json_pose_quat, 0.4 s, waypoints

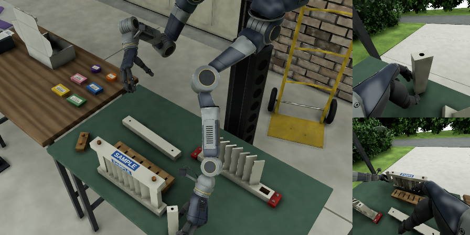R 482 -22 289, -22 60 -77, 94 34 0, 96, tips 15 -12 123, 21 106 124, 4 106 125, -13 107 122, -28 104 102. L 643 460 29, 46 -27 -85, -50 -87 0, 46, tips 15 -16 124, 24 -77 126, 6 -77 125, -10 -40 66, -22 -39 59. Base. Camera 971 939 1109, -40 -60 -69, -82 57 -2
{"right": {"position": [0.482, -0.022, 0.289], "rotation": [0.281, -0.539, -0.769, -0.196], "gripper": 0.096, "thumb": [0.015, -0.012, 0.123], "index": [0.021, 0.106, 0.124], "middle": [0.004, 0.106, 0.125], "ring": [-0.013, 0.107, 0.122], "little": [-0.028, 0.104, 0.102]}, "left": {"position": [0.643, 0.460, 0.029], "rotation": [0.072, 0.929, -0.246, 0.268], "gripper": 0.046, "thumb": [0.015, -0.016, 0.124], "index": [0.024, -0.077, 0.126], "middle": [0.006, -0.077, 0.125], "ring": [-0.010, -0.040, 0.066], "little": [-0.022, -0.039, 0.059]}, "base": [0.000, 0.000, 0.000]}

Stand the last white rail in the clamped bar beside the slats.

{"left": {"position": [0.661, 0.450, 0.019], "middle": [0.006, -0.078, 0.125], "little": [-0.021, -0.039, 0.059]}}
